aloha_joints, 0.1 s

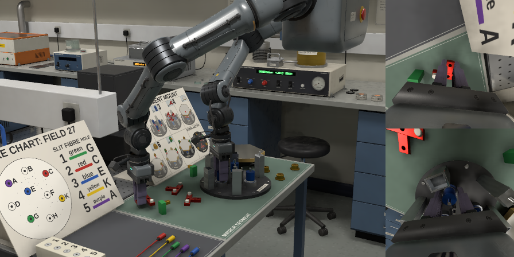R joints 65 -8 -123 74 -56 -16 -54, 317 66 50, 0 0 -100, 76 -65 0, 39. L joints 60 39 -105 67 -49 -9 -5, 469 325 28, 1 0 -100, 84 -54 1, 17. Torso joints 687. Base. Camera -481 1535 695, 51 -82 -27, -85 -52 -2
[1.041, 0.676, -1.830, 1.164, -0.859, -0.162, -0.089, 0.18, 1.141, -0.148, -2.152, 1.298, -0.969, -0.278, -0.947, 0.42, 0.687, 0.000, 0.000, 0.000]

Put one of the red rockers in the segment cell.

[1.086, 0.734, -1.792, 1.311, -0.946, -0.212, 0.015, 0.00, 1.142, -0.147, -2.150, 1.301, -0.971, -0.279, -0.944, 0.42, 0.687, 0.000, 0.000, 0.000]
